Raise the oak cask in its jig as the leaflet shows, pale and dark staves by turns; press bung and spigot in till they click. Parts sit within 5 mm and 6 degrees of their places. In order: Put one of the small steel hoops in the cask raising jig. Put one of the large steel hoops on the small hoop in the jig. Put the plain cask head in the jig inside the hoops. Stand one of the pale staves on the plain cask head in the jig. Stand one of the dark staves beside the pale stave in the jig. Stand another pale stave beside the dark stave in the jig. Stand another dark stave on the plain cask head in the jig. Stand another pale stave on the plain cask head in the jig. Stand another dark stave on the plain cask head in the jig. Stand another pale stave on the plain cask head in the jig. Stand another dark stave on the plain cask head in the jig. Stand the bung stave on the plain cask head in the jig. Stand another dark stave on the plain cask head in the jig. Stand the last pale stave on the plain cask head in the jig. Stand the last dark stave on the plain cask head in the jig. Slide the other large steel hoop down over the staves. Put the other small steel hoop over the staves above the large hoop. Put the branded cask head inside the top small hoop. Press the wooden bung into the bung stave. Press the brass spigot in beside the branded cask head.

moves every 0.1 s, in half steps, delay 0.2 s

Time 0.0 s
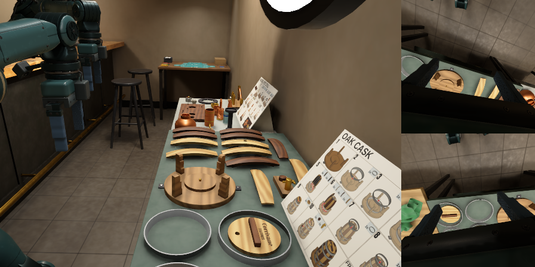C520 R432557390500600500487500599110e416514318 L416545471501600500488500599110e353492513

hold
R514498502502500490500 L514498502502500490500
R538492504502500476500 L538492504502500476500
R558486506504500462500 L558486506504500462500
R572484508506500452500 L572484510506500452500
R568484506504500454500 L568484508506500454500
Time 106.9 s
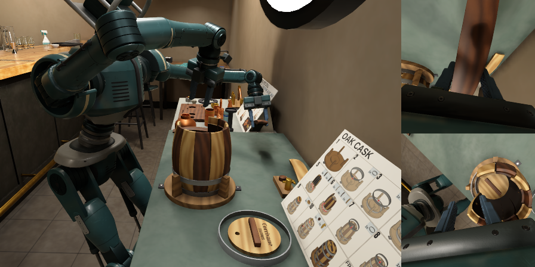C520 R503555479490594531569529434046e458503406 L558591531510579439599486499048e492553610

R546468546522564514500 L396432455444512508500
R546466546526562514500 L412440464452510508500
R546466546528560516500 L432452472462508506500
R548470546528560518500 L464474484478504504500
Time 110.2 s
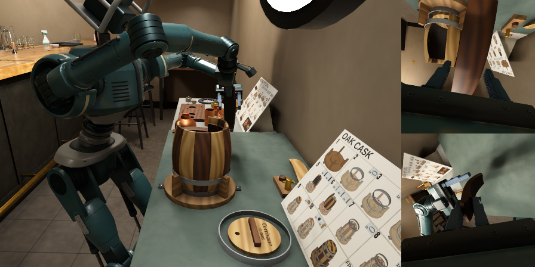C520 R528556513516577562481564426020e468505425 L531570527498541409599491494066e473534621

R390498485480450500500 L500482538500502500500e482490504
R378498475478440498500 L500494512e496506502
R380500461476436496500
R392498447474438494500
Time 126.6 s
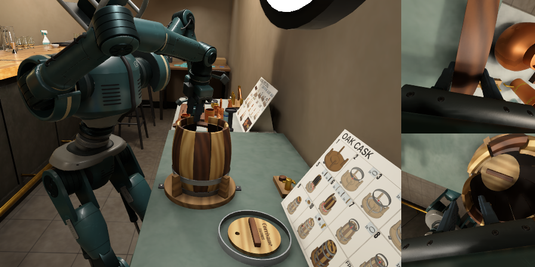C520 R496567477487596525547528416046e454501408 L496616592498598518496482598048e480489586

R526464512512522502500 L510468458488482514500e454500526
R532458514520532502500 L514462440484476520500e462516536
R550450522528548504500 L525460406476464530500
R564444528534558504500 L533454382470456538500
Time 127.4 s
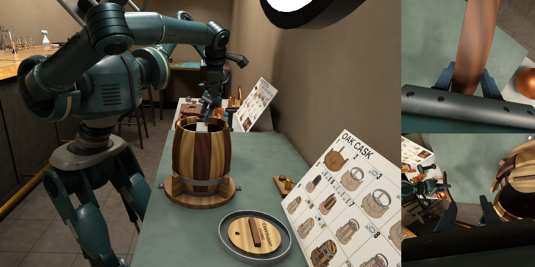C520 R516548487510580559489560421046e453501406 L506597555460588476453502588048e480499595

R514508518 L541450376470452540500e532614540
L541448376470452540500e530622532
R498500498500500500500 L543446376470452540500
L543450386472456536500
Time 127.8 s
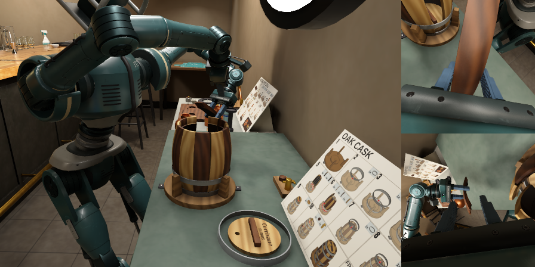C520 R520549492516576563481565426046e454502408 L515586528451565442425502566048e487521602

L537460406478462530500
L524474438484474520500
L512490472492488510500
L504500494
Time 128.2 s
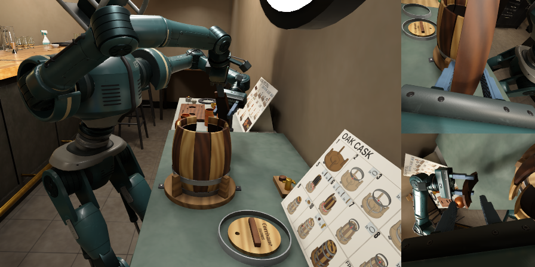C520 R520549492516576563481565426046e454502408 L523576508458541419410493544048e492539602

hold
L500502500
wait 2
L500504500
hold
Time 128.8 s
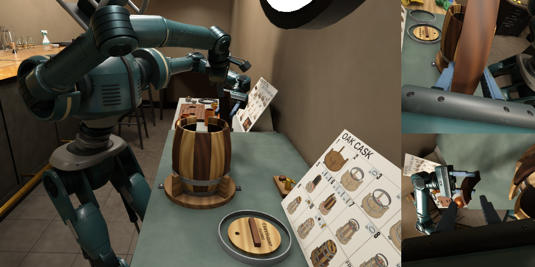C520 R520549492516576563481565426046e454502408 L523576507458540419410492543048e492540602

hold
hold
R506518518498500500500
R512534536498500498500
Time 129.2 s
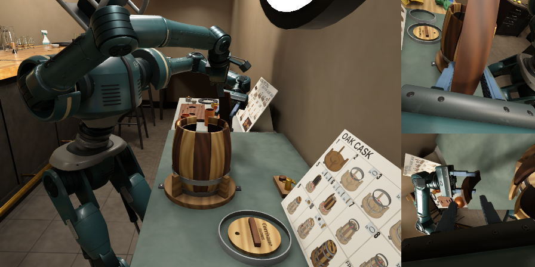C520 R520549492516576563481565426046e454502408 L523577507458541419410492543048e492540602

R512536538498500498500e520506534
R510530530
R506526522
R506524518500500500460
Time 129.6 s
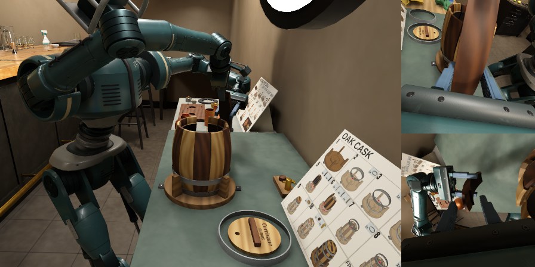C520 R522556499517577562481564425046e458504414 L523577508458541419410493543048e492540602

R504514510500500500460
R500506504500500500460
R498500500500500500466
R500500500
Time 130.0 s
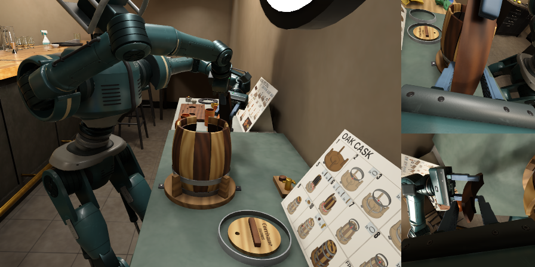C520 R523560502517577562481564425025e460505416 L523577507458541419410492543048e492540602

hold
L500500500500498500518
hold
hold
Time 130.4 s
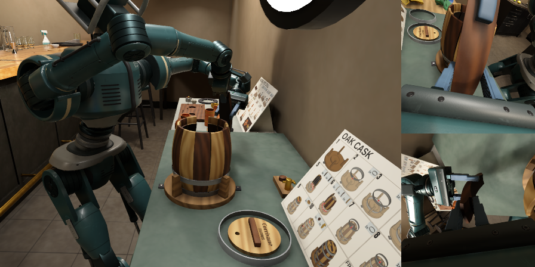C520 R523560502517577561481564425020e460506417 L523577508458541419410493543048e492540602

hold
L502498506
L516484532
R496498498498498500500 L532470560
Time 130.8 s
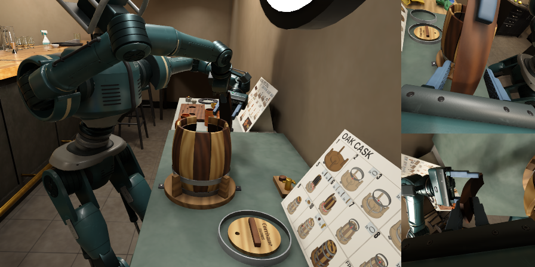C520 R523560502517577561481564425020e460505417 L523576508458540419410493542066e492539602

R474496496484492502500 L536466568
R450494490470484506500 L530470558e494486502
R432492476460478508500 L516482536e494502504
R424492458456474508500 L506494512e498504502
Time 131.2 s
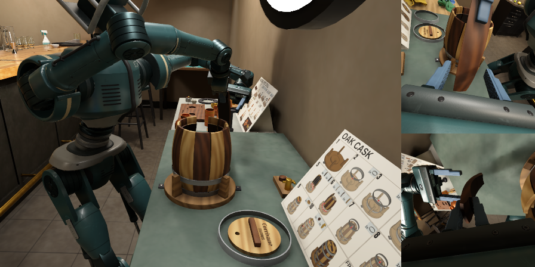C520 R517559500512584553485554417020e458501419 L530570521459541418410493542066e490531603

R434494450462476506500 Le500500500
R452496454474480504500
R474500470486488502500
hold
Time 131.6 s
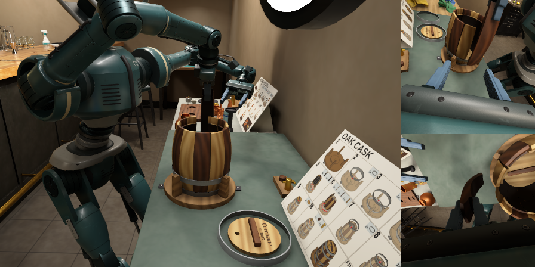C520 R505558492502595530498530405020e452492421 L531569523459541418410493542066e489532603

hold
hold
hold
hold
L500498500
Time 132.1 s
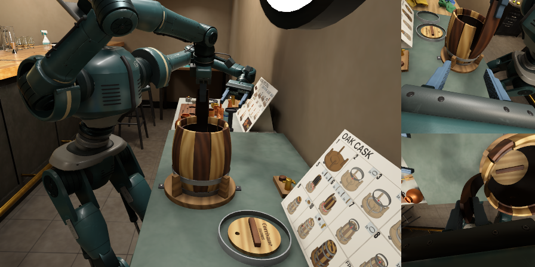C520 R503558489500596527501527404020e452492421 L531569523459541419410493542066e489532603

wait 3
R500514478
R502532460498500500500
R504550466
R502562484
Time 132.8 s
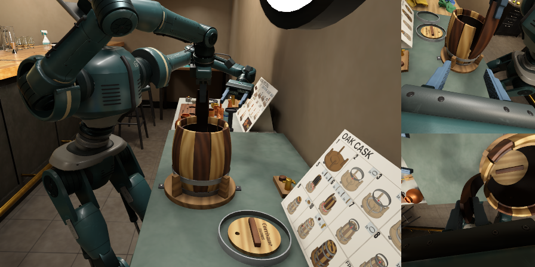C520 R503560486500596527501527404020e451493417 L531569523459540418410493542066e489532603

R502560494
R502552496
R500542496500500500500
R500534496
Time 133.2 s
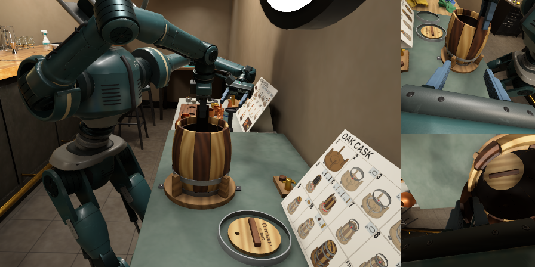C520 R503573483500597526501526403020e455498416 L531569523459541419410493542066e489532603

R500520498
R500510498500500500516
R500504500
hold
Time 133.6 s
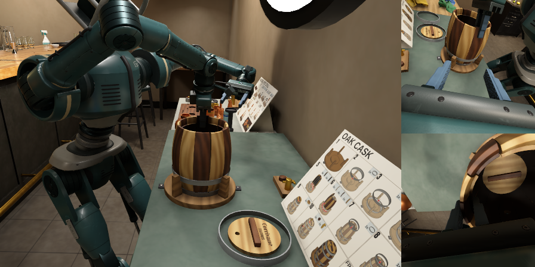C520 R503579482500596526501526404020e456500415 L531569523459541419410493542066e489532603

hold
R500494498
R500464490e484480496
R500434476500504500482
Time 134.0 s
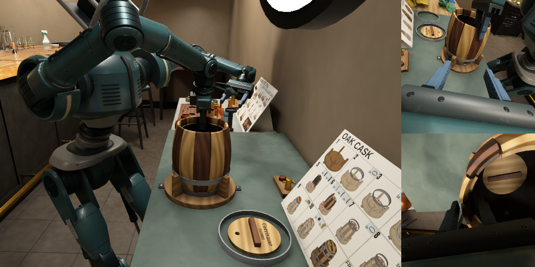C520 R503579482500596526501526404036e456500415 L531569523459541419410493542066e489532603

R506434444496516504500
R512452414494530510500
R519476394492544514500
R521492382490550516500
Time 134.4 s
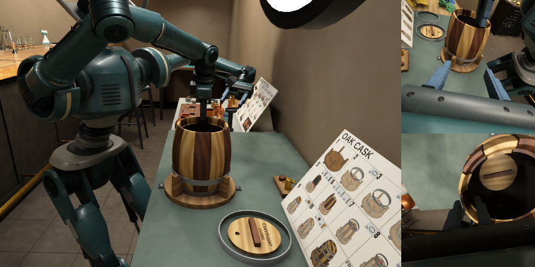C520 R505567471500597524488524404018e449494410 L531569523459541419410493542066e489532603

R523500380490552516500
R523502380488554516500
R523512382488554516500
R521526386488556514500e506526474
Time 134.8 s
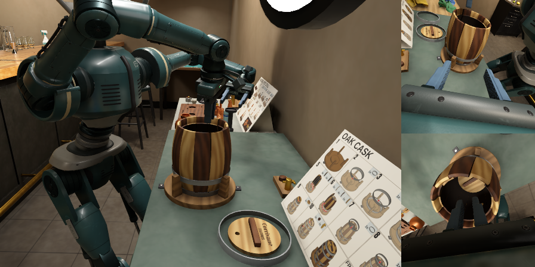C520 R510566444496599517449513415018e446494404 L531569523459541419410493542066e489532603

R519550396486558514500e514546464
R517572406484560512500e520562462
R514590422484556510500e522568468
R512600436484552510500e524572476
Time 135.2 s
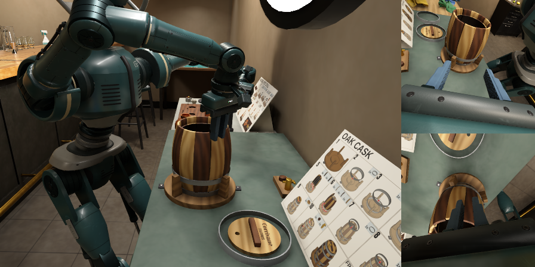C520 R514574423492599511420500440018e448503396 L531569523459541419410493542066e489532603

R510602442484552508500e526572482 L500498500
R510602444486552508500e522576486
R508586452488544506500e518564494
R506568464490534504500e514552498
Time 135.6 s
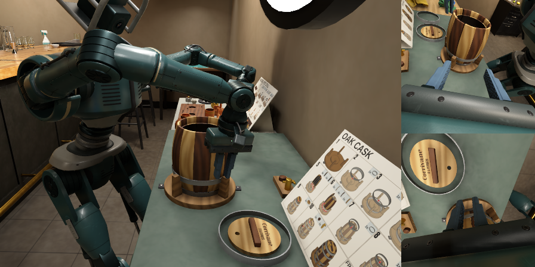C520 R516596409488599503403489478018e454520392 L531568523459541419410493542066e489532603

R504536480492518502500e508530500
hold
R500500500500500500500
hold
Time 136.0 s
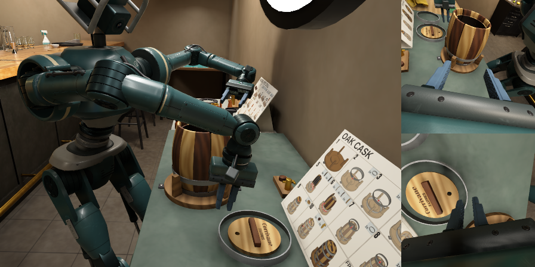C520 R518608402485599499401485499018e456527392 L531568523459541419410493542066e489532603

R500506500
R498534502
R496564502 L500500500500502500500
R496572502e504546498
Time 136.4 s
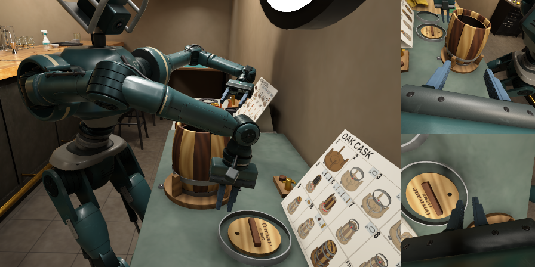C520 R517611402485599500401485499018e456529392 L531569523459541419410493542066e489532603

R496564502e498548494
R494554500e500536498
R494546500e500526500
R496530500
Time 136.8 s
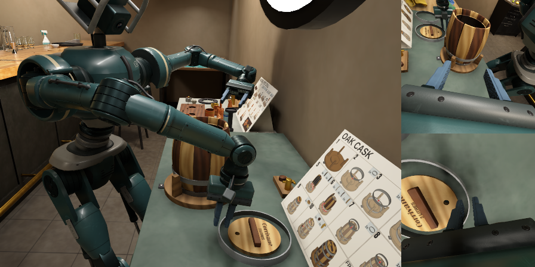C520 R516625403485599500401485499018e457539392 L531569523458541419410492543066e490533603

R498514500500500500482
hold
hold
hold
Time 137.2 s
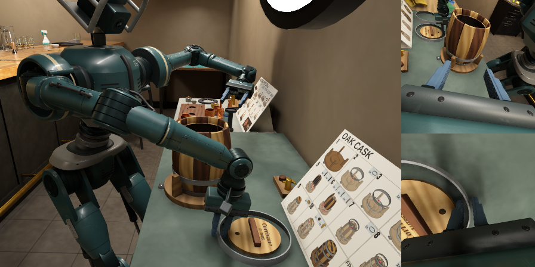C520 R515630403485599500401485499004e457541392 L531569523458541419410493543066e490532603

R500494500
R500468500
R500436502500498498500
R500412504500492498500
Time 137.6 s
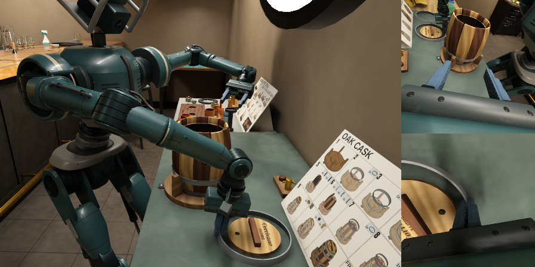C520 R515629403484599500401484499003e457540391 L531569523458541419410492543066e490532603

R498404506500482498500 L498500496502502496486
R496396510500468498500 L488496482504510480500
R492388512500458496500 L476490464506522462500
R492384514502454496500 L468486452510530450500
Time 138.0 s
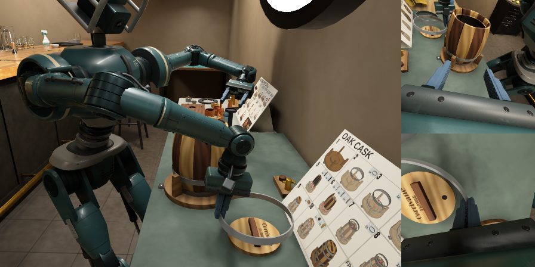C520 R515610404485599498402485489003e453527389 L531569522458543420411495544061e490532603

R492382516502452498500 L466486446510534444500
R494386516500452498500 L466484446510536442500
R494386518500450498500e478444510 L468482446512538442500
R486392528500448498500e476446512 L470482444514540444500
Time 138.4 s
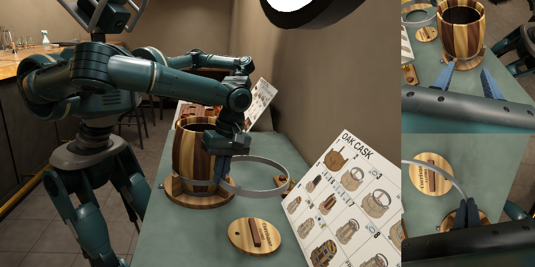C520 R513584407488599494412487455003e448514388 L524566511461564434427523565052e495546600

R478408544500448498500e478452512 L470482442516544446500
R464444568500448500500 L468480442518548452500e581510396
R454478590500448500500 L468478444520550456500e573472400
R449500602498450502500 L468478446520554456500e563448404
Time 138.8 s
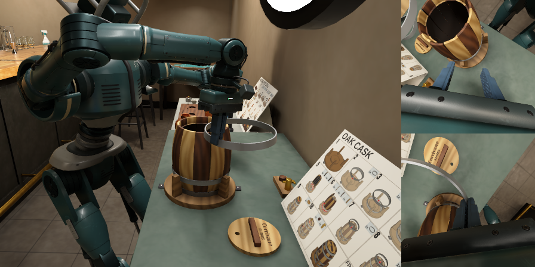C520 R509563415493599489437487424003e444503391 L517562499475585453465537586052e513559579

R451512598498454502500 L468478448520552460500e548430410
R464530574500466502500 L474482456518544466500e534430426
R478538544502478500500 L480486464514534472500e522438442
R490528522 L490492480508520484500e510466468
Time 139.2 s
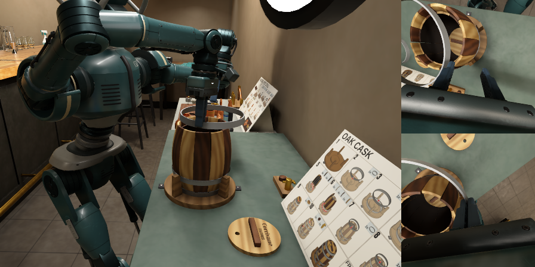C520 R498563436496599485469484406003e445500395 L510557487490597476512525596052e524545560

R498508508502498500500 Le502488490
hold
L500500500
L500504498
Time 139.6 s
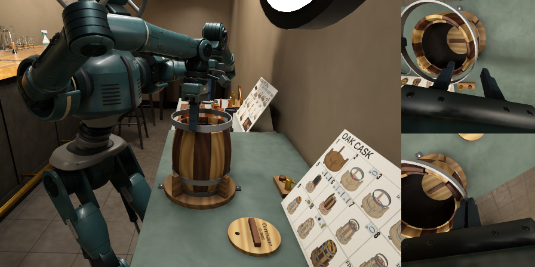C520 R496568440496599485475484404003e446501395 L508556483497598482526518595052e526541555

R500498498504500498500 L500532498500500502500e496500516
R502498496 L500560498502498504500e494510528
R504500498504500500500 L498556490e498514514
R506500500 L496536482e502514492
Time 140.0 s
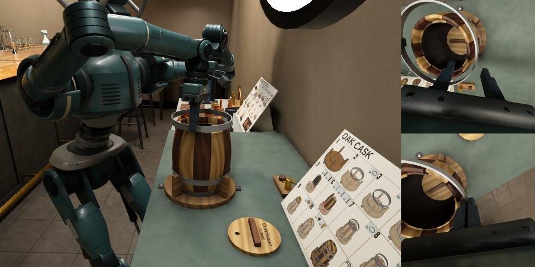C520 R496568439497599486475485404003e445502394 L508561483496598482525518595052e525542558

R504498502 L496516480
R502498506 L494504482
R502500510 L496500490
R504500516 L498498492
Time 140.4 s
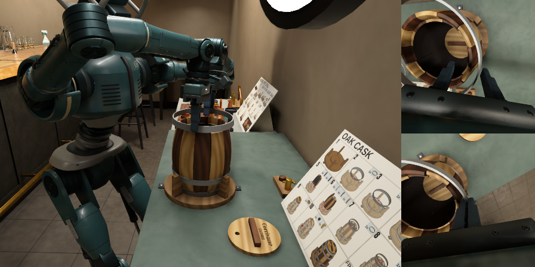C520 R497568439496599486475486404003e446502395 L508568480496598483524517595053e526544556

R504500518
R504502520502500500510
R504502522
R504500520504500500507
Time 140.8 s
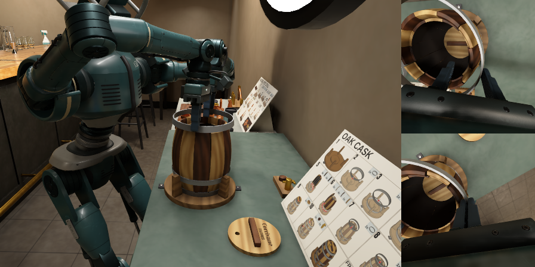C520 R498568440496599485475484404004e447502396 L508568480496599485524516596054e526544555

R504500520
R504500518504498498505
R502500520
R502500518504500498505
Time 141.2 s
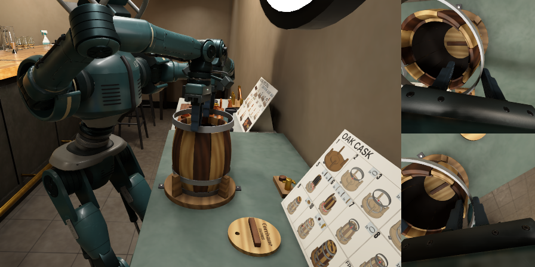C520 R498569442496599485475484404026e448502397 L508568479496599485524516596054e526543555

hold
R502500512502498500506
hold
R502502508 L498500494
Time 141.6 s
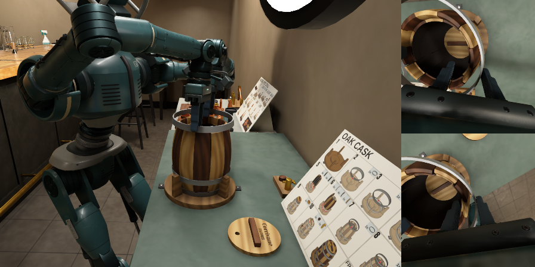C520 R498569443496599485475485404038e449502398 L508568479496599484524516596053e526543555

R502518508504500498500 L498516494
R502538508 L498534494
R500550508 L498546494
R500556508 L498552494
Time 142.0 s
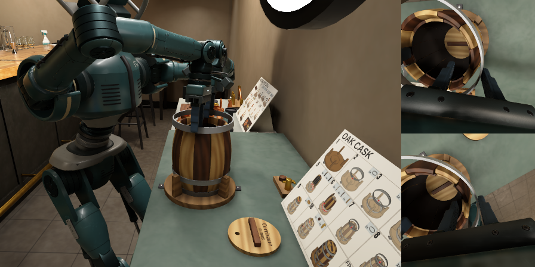C520 R498572443496599485475485404039e449504398 L508571479496599484524516596053e525546556

R500552508 L498550494
R502542508 L498540494
R502532508 L498530494
R500524508 L498520494
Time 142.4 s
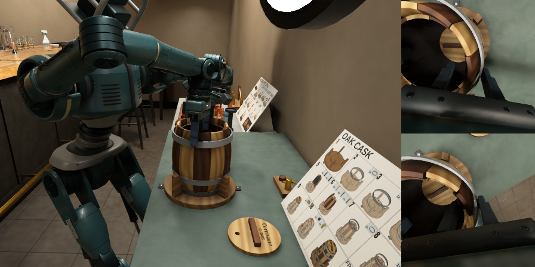C520 R498584443496599486475485404039e452509397 L508583479496599484524516596053e524551558

R500516508 L498512494
R500508506 L498506494
R498504502 L500502500
R498494496 L502494506
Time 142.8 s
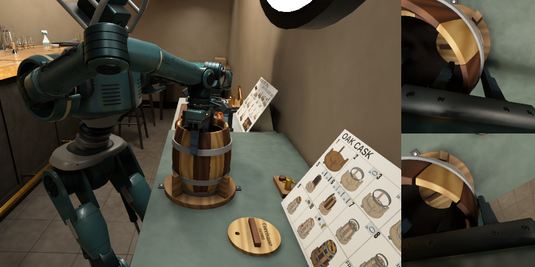C520 R498588443496599486475485404039e453510397 L508587479496599484524516596053e524553559

R498460496 L502466506
R498424498 L500436504
R498406498 L500418502
R494402490 L500412500
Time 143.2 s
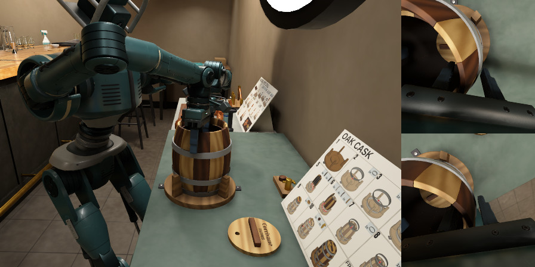C520 R498579443497599487475486404038e450507396 L508580480496598483524518595052e524550559

R476410460e484480496 L500410500e506442486
R458422430e430466456 L500408500e502428492
R452438422 L500416500e496426496
R458452434 L498430500e496444496
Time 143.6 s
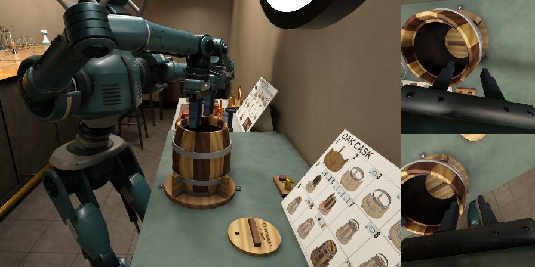C520 R494560434496599486475486404038e440499391 L508560480496598483524518595052e525537556

R478476464 L500462500e498474496
hold
R502500500
hold
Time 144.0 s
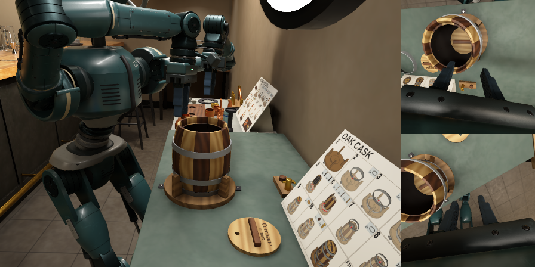C520 R488553425497599487475486404038e431497385 L508550480495598483524518595052e525530556

B500500501
B501498509
B502495523
B503492539
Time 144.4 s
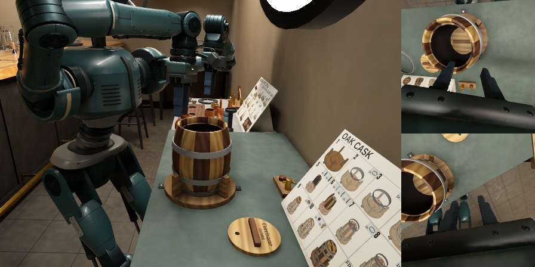C520 R489553426497599486476486404038e433497385 L508550481496598483523518596052e524530556

B504489553
B505487562
B506486567
B506487567
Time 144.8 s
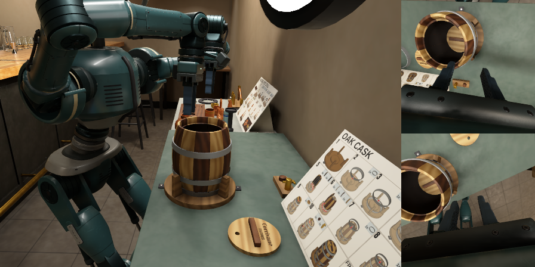C520 R496553432498599486488486402038e448497385 L508550489498598482511518598052e513530568

B505488563
B504489554
B503491541
B502495525
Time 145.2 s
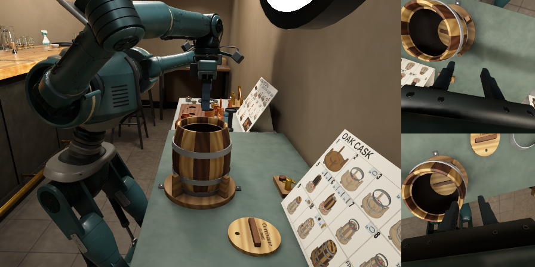C520 R506553444501599486508486401038e467497388 L506550502501598482492518598052e496530580

hold
hold
hold
hold
